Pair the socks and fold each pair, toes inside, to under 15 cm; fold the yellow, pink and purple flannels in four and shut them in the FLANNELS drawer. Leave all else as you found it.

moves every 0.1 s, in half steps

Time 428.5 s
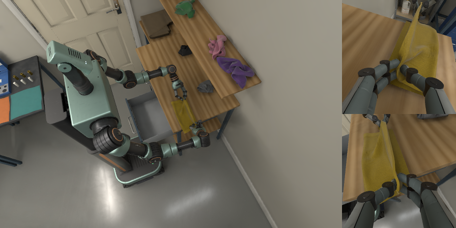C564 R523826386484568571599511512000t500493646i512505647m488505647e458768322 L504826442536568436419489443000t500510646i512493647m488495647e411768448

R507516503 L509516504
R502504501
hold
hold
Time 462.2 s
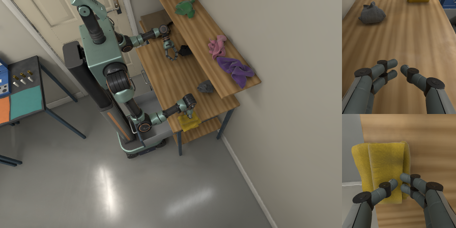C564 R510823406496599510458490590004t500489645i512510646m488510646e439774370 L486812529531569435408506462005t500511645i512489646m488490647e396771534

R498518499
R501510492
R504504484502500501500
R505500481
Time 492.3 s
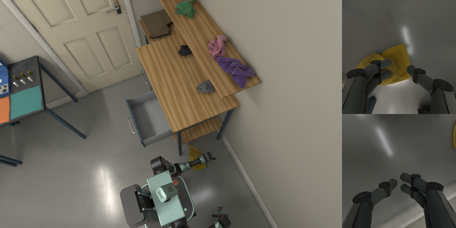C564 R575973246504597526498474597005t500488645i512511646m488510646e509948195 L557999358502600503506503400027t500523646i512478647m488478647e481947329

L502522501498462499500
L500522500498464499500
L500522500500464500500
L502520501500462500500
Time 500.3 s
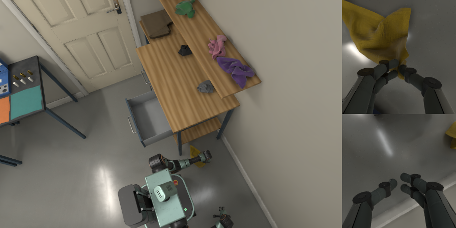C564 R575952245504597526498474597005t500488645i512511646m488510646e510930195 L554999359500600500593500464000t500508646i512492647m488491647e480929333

R499456502e499458502 L500456500e502456501
R499454502e501458503 L500456500e502458501
R498456499e500458500 L500456500e500458500
R500458500e500458500 L500458500e500458500
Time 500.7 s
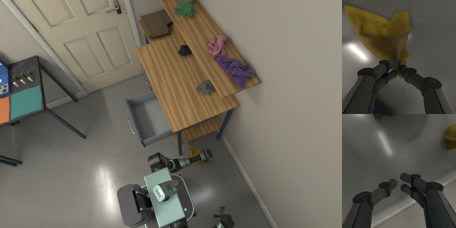C564 R575943246504597526498474597005t500488645i512511646m488510646e510921195 L554990359500600500593500464000t500508646i512492647m488491647e480920333

R500456500e500458500 L500456500e500458500
R500458500e499460502 L500458500e500458500
R498458499e499458502 L500458500e500458500
R498456499e500458500 L498456499e500458500
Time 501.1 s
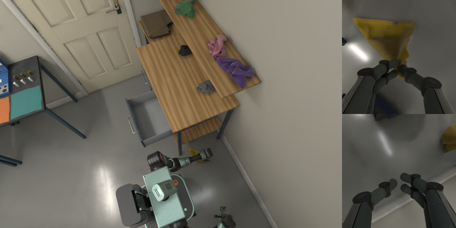C564 R575934246504597526498474597005t500488645i512511646m488510646e510912195 L554981359500600500593500464000t500508646i512492647m488491647e480912333

R500454500e500458500 L499454502e500458500
R500458500e501458503 L499458502e500458500
R499458502e499458502 L500458500e502456501
R497458501e499458502 L498458499e500458500
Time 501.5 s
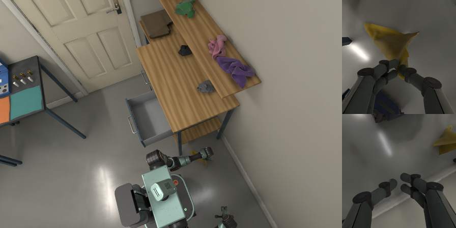C564 R575926246504597526498474597005t500488645i512511646m488510646e510903195 L554972359500600500593500464000t500508646i512492647m488491647e480903333

R498458499e500458500 L500458500e500458500
R498456499e502458501 L500454500e500458500
R500454500e502458501 L500454500e502456501
R500456500e502458501 L498456499e500458500
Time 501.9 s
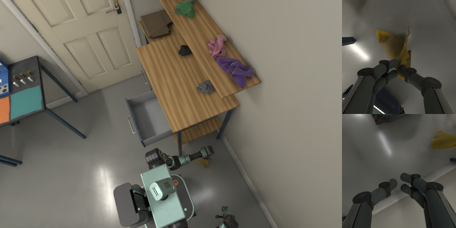C564 R575917246504597526498474597005t500488645i512511646m488510646e510895195 L554963359500600500593500464000t500508646i512492647m488491647e480894333

R500458500e499458502 L498458499e500458500
R498456499e500458500 L500454500e500456500
R498456499e499458502 L500456500e502456501
R498454499e502458501 L500456500e502456501
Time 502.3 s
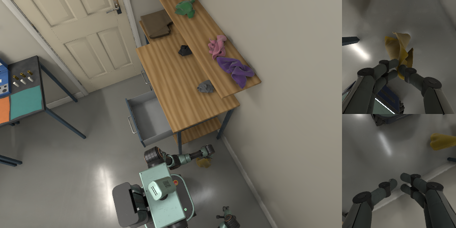C564 R575908245504597526498474597005t500488645i512511646m488510646e510885195 L554954359500600500593500464000t500508646i512492647m488491647e480885333

R499456502e501458503 L499458502e502458501
R499456502e501458503 L499456502e500458500
R498456499e502460501 L498456499e500458500
R498458499e500458500 L498456499e500458500
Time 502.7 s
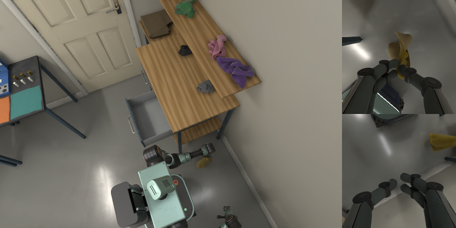C564 R575898245504597526498474597005t500488645i512511646m488510646e510877195 L554945359500600500593500464000t500508646i512492647m488491647e480876333

R500456500e502458501 L498456499e500458500
R500458500e501460503 L499458502e502458501
R498458499e499460502 L500458500e502458501
R498458499e499458502 L500456500e502456501
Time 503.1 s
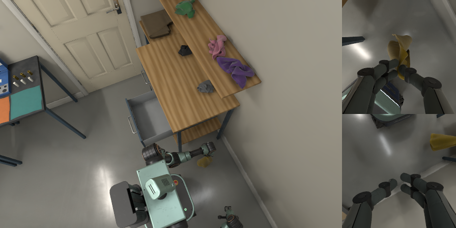C564 R575890245504597526498474597005t500488645i512511646m488510646e510868195 L554936359500600500593500464000t500508646i512492647m488491647e480867333

R497456501e499458502 L498456499e500456500
R499454502e501458503 L500456500e502456501
R498456499e502458501 L500456500e502458501
R498456499e502458501 L500456500e502458501
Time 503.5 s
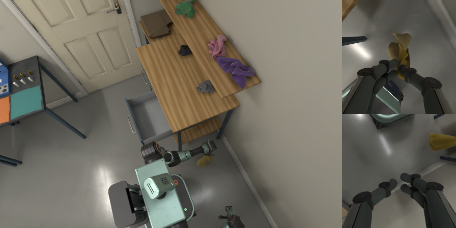C564 R575881245504597526498474597005t500488645i512511646m488510646e510859195 L554927359500600500593500464000t500508646i512492647m488491647e480858333

R498458499e499458502 L498458499e500458500
R500466500e496460502 L497466501e502458501
R500472500e495464504 L497470501e503460502
R497478501e496474502 L500478500e502472501
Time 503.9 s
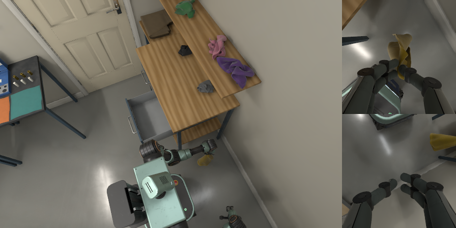C564 R575874246504597526498474597005t500488645i512511646m488510646e509850195 L554921359500600500593500464000t500508646i512492647m488491647e480849333

R497484501e499486502 L500484500e502484501
hold
hold
hold
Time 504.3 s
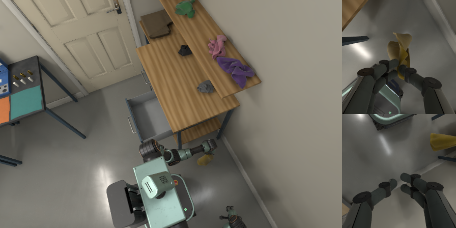C564 R575873246504597526498474597005t500488645i512511646m488510646e509848195 L554920359500600500593500464000t500508646i512492647m488491647e481847333

hold
hold
hold
hold
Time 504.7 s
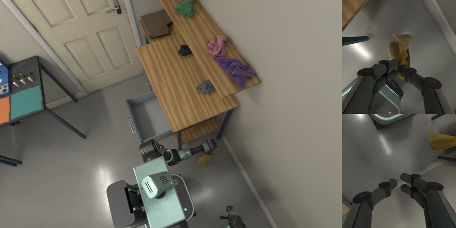C564 R575873246504597526498474597005t500488645i512511646m488510646e509849195 L554920359500600500593500464000t500508646i512492647m488491647e481847333

hold
hold
hold
hold
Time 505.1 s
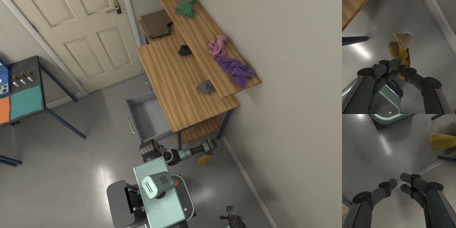C564 R575873246504597526498474597005t500488645i512511646m488510646e509848195 L554920359500600500593500464000t500508646i512492647m488491647e481847333

hold
hold
hold
hold
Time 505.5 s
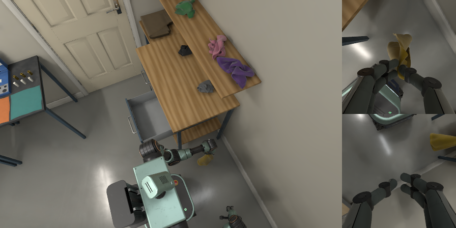C564 R575873246504597526498474597005t500488645i512511646m488510646e509848195 L554920359500600500593500464000t500508646i512492647m488491647e481847333

hold
hold
hold
hold
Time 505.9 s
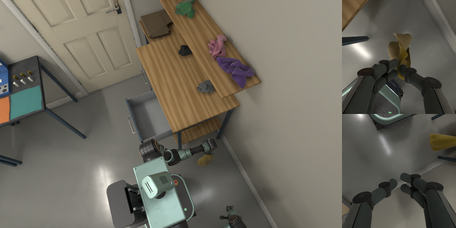C564 R575873246504597526498474597005t500488645i512511646m488510646e509848195 L554920359500600500593500464000t500508646i512492647m488491647e481847333

hold
hold
hold
hold
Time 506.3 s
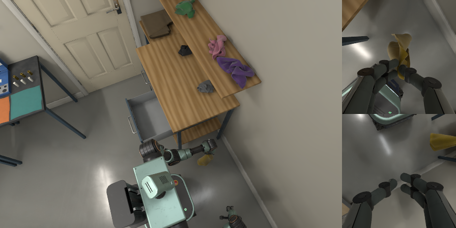C564 R575873246504597526498474597005t500488645i512511646m488510646e509848195 L554920359500600500593500464000t500508646i512492647m488491647e481847333

hold
hold
hold
hold
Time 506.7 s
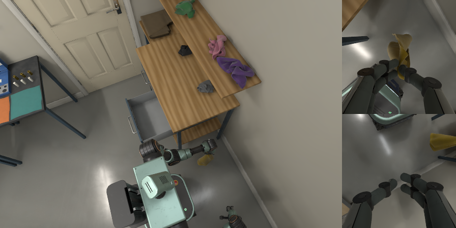C564 R575873246504597526498474597005t500488645i512511646m488510646e509848195 L554920359500600500593500464000t500508646i512492647m488491647e481847333

hold
hold
hold
hold
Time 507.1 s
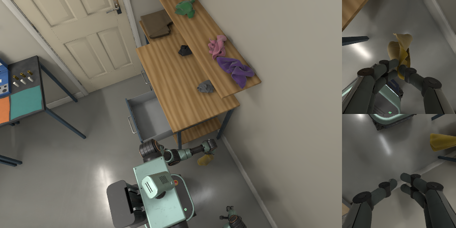C564 R575873246504597526498474597005t500488645i512511646m488510646e509848195 L554920359500600500593500464000t500508646i512492647m488491647e481847333

hold
hold
hold
hold
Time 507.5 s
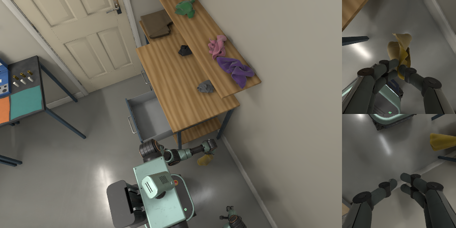C564 R575873246504597526498474597005t500488645i512511646m488510646e509848195 L554920359500600500593500464000t500508646i512492647m488491647e481847333

hold
hold
R498494499 L500494500
R498488499e502488501 L500486500e502488501
R500478500e501478503 L498478499e502478501
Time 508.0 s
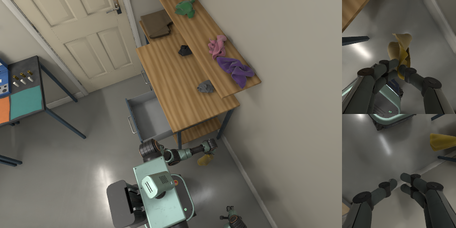C564 R575871246504597526498474597005t500488645i512511646m488510646e509848195 L554918359500600500593500464000t500508646i512492647m488491647e481847333

R497470501e499470502 L498470499e500468500
R497462501e499464502 L497464501e502464501
R498454499e502458501 L499454502e502458501
R500448500e504456500 L500448500e500456500
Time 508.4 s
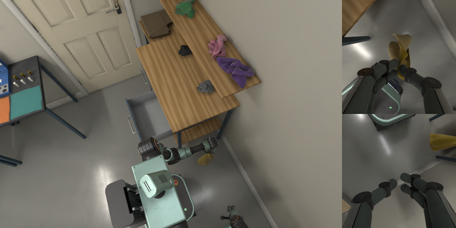C564 R575863246504597526498474597005t500488645i512511646m488510646e509840195 L554910359500600500593500464000t500508646i512492647m488491647e480839333

R498446499e506456502 L498444499e500458500
R498450499e504458500 L498450499e500458500
R498456499e502458501 L497456501e502458501
R499458502e501458503 L498458499e502458501
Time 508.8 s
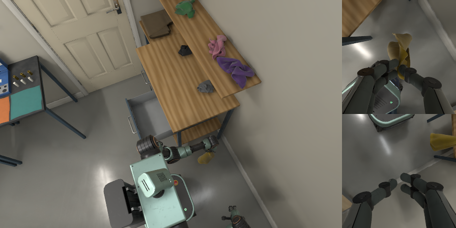C564 R575853245504597526498474597005t500488645i512511646m488510646e510831195 L554900359500600500593500464000t500508646i512492647m488491647e480830333

R499456502e501458503 L500456500e502456501
R498458499e501458503 L500458500e502456501
R498456499e500456500 L499456502e502456501
R498454499e502458501 L497454501e500458500
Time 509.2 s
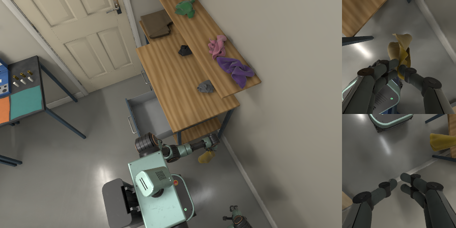C564 R575844246504597526498474597005t500488645i512511646m488510646e510822195 L554891360500600500593500464000t500508646i512492647m488491647e480821333

R497456501e502458501 L498456499e500458500
R497458501e501460503 L498460499e502458501
R498460499e499458502 L498460499e502458501
R500454500e502458501 L499454502e502456501
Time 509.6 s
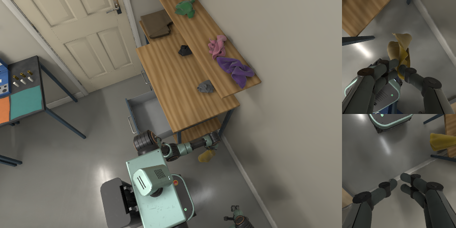C564 R575835246504597526498474597005t500488645i512511646m488510646e510813195 L554882359500600500593500464000t500508646i512492647m488491647e480812333

R498456499e502458501 L499454502e502456501
R497458501e501458503 L498458499e502458501
R497456501e501458503 L498456499e502458501
R498456499e501458503 L498456499e502456501
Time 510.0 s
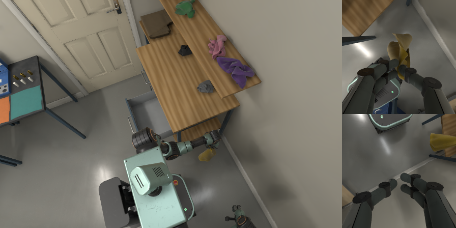C564 R575826246504597526498474597005t500488645i512511646m488510646e510804195 L554873359500600500593500464000t500508646i512492647m488491647e480803333

R498456499e502458501 L497456501e502458501
R498458499e502458501 L497456501e502458501
R499456502e501458503 L500456500e502456501
R497456501e501458503 L500456500e502456501
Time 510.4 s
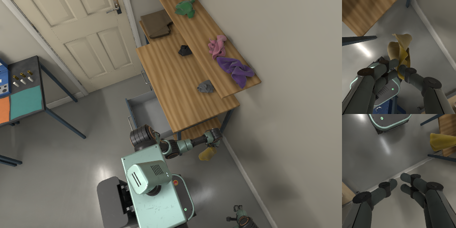C564 R575818246504597526498474597005t500488645i512511646m488510646e510795195 L554864359500600500593500464000t500508646i512492647m488491647e480795333

R498456499e502458501 L498456499e502458501
R498454499e502458501 L497454501e500458500
R498456499e501458503 L498456499e502456501
R497456501e501458503 L498456499e502456501
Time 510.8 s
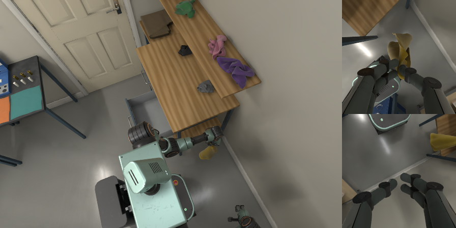C564 R575809245504597526498474597005t500488645i512511646m488510646e510786195 L554855359500600500593500464000t500508646i512492647m488491647e480786333

R497458501e501458503 L498458499e502458501
R497460501e501458503 L497460501e502458501
R498466499e496460502 L497466501e503458502
R498474499e496464502 L499472502e503462502
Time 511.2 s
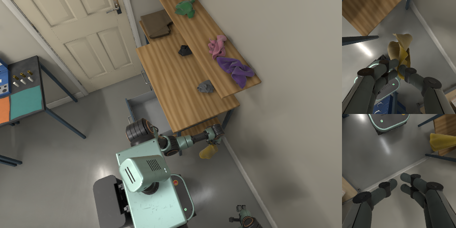C564 R575801246504597526498474597005t500488645i512511646m488510646e509778195 L554847359500600500593500464000t500508646i512492647m488491647e480777333

R498480499e498476503 L500480500e503474502
R497490501 L498490499
hold
hold
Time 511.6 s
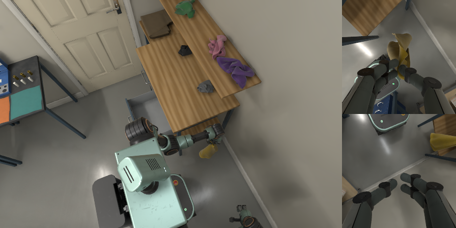C564 R575800246504597526498474597005t500488645i512511646m488510646e509775195 L554846359500600500593500464000t500508646i512492647m488491647e480774333

hold
hold
hold
hold
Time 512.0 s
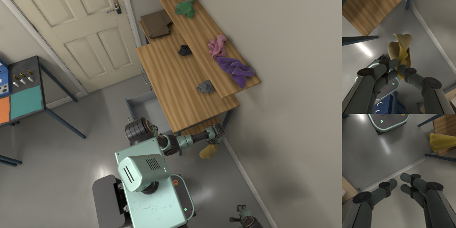C564 R575799246504597526498474597005t500488645i512511646m488510646e509775195 L554846359500600500593500464000t500508646i512492647m488491647e480774333

hold
hold
hold
hold
